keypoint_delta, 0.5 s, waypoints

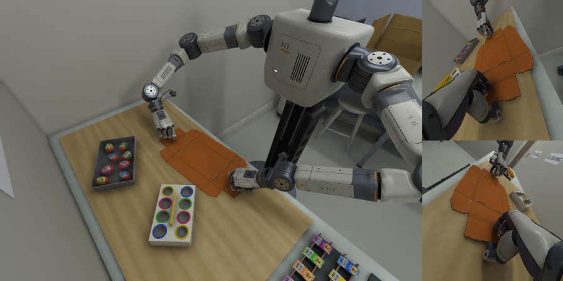R -184 677 683, 8 99 -13, 54 -15 -83, 17, tips 17 23 107, 17 67 107, 6 43 74, -10 40 66, -21 39 60. L 120 678 418, -13 99 7, 88 15 -45, 18, tips 17 -22 108, 17 -67 107, 6 -43 74, -10 -40 66, -21 -39 59. Base. Camera 688, 1 71 70, 100 -2 0

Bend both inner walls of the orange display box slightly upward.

R522493520509497484488502508t502510496i500500500m500500500r500499500l499500500 L476492491485498508515502498t501489496i500500500m500500500r500500501l500499500
